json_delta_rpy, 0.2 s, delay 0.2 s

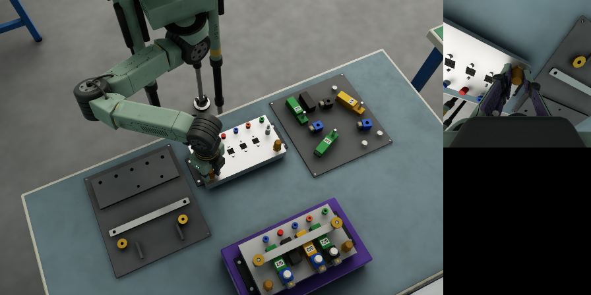R 640 -110 66, 0 0 -100, 46 -89 0, 21. Base. Camera 1079 -246 1149, -41 17 -90, 41 91 -2

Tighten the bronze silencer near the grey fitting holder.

{"arm": {"grip": 0.00}}
